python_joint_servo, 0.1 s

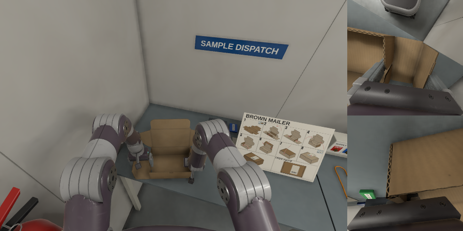R joints -17 62 20 92 17 -27 -4, 529 -73 26, 55 3 -84, -6 100 -1, 13. L joints 3 52 32 73 10 24 -8, 489 193 43, 0 -7 -100, -6 100 -7, 93. Torso joints 773. Base. Camera 22 4 873, 72 3 -69, 4 -100 0
right.servo_j([-0.304, 1.084, 0.344, 1.611, 0.298, -0.479, -0.065])
right.gripper.move(0.013)
left.servo_j([0.047, 0.900, 0.555, 1.266, 0.178, 0.427, -0.147])
left.gripper.move(0.093)
torso.move(0.773)
base.move(0.000, 0.000, 0.000)

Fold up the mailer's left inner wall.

right.servo_j([-0.311, 1.118, 0.359, 1.590, 0.289, -0.538, -0.049])
right.gripper.move(0.009)
left.servo_j([0.066, 0.920, 0.562, 1.258, 0.165, 0.407, -0.155])
torso.move(0.772)
